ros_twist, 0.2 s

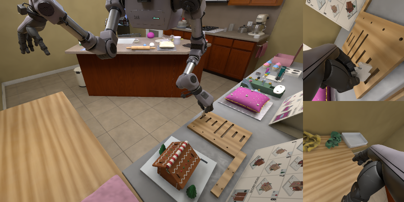R 550 -274 458, 9 2 -100, 23 -97 0, 96, tips 15 -12 123, 26 105 124, 5 106 125, -16 106 122, -40 102 103. L 81 404 67, -37 13 -92, -34 -94 0, 2, tips 15 -39 124, 21 -56 125, 5 -56 125, -11 -40 61, -27 -38 55. Base. Camera 855 456 630, -71 -40 -57, -48 88 -1

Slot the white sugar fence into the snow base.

right_twist: {linear: {x: 0.000, y: 0.000, z: 0.000}, angular: {x: 0.00, y: 0.00, z: 0.00}}
right_gripper: {position: 0.096}
right_thumb: {thumb_x: 0.000, thumb_y: 0.000, thumb_z: 0.000}
right_index: {index_x: 0.000, index_y: 0.000, index_z: 0.000}
right_middle: {middle_x: 0.000, middle_y: 0.000, middle_z: 0.000}
right_ring: {ring_x: 0.000, ring_y: 0.000, ring_z: 0.000}
right_little: {little_x: 0.000, little_y: 0.000, little_z: 0.000}
left_twist: {linear: {x: 0.000, y: 0.000, z: 0.000}, angular: {x: 0.00, y: 0.00, z: 0.00}}
left_gripper: {position: 0.000}
left_thumb: {thumb_x: 0.000, thumb_y: 0.000, thumb_z: 0.000}
left_index: {index_x: 0.000, index_y: 0.000, index_z: 0.000}
left_middle: {middle_x: 0.000, middle_y: 0.000, middle_z: 0.000}
left_ring: {ring_x: 0.000, ring_y: -0.005, ring_z: -0.013}
left_little: {little_x: 0.000, little_y: 0.000, little_z: -0.008}
cmd_vel: {linear: {x: 0.000, y: 0.000}, angular: {z: 0.00}}
